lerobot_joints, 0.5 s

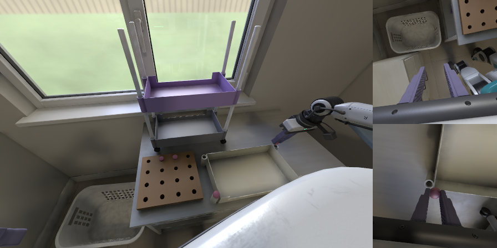R joints 87 106 -107 96 -92 59 6, 307 -627 869, 20 -5 -98, 27 96 1, 23. L joints 121 77 -102 137 105 -93 41, 312 279 1052, 8 -3 -100, -34 -94 0, 44. Torso joints 400. Base. Head -25 44. Camera 144 -35 1373, 65 -31 -69, -42 -91 0
{"right_j1.pos": 87.2, "right_j2.pos": 106.3, "right_j3.pos": -106.6, "right_j4.pos": 95.8, "right_j5.pos": -92.0, "right_j6.pos": 58.9, "right_j7.pos": 5.5, "right_grip.pos": 18, "left_j1.pos": 121.1, "left_j2.pos": 76.5, "left_j3.pos": -102.4, "left_j4.pos": 137.4, "left_j5.pos": 104.7, "left_j6.pos": -93.0, "left_j7.pos": 40.9, "left_grip.pos": 34, "t1.pos": 399.9, "forward.pos": 0.0, "left.pos": 0.0, "turn_left.pos": 0.0, "pan.pos": -25.1, "tilt.pos": 43.9}

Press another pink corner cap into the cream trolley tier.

{"right_j1.pos": 86.6, "right_j2.pos": 105.5, "right_j3.pos": -107.4, "right_j4.pos": 92.0, "right_j5.pos": -90.2, "right_j6.pos": 58.0, "right_j7.pos": 2.0, "right_grip.pos": 0, "left_j1.pos": 121.2, "left_j2.pos": 76.4, "left_j3.pos": -102.4, "left_j4.pos": 137.4, "left_j5.pos": 104.7, "left_j6.pos": -93.1, "left_j7.pos": 41.0, "left_grip.pos": 34, "t1.pos": 399.9, "forward.pos": 0.0, "left.pos": 0.0, "turn_left.pos": 0.0, "pan.pos": -25.2, "tilt.pos": 43.9}
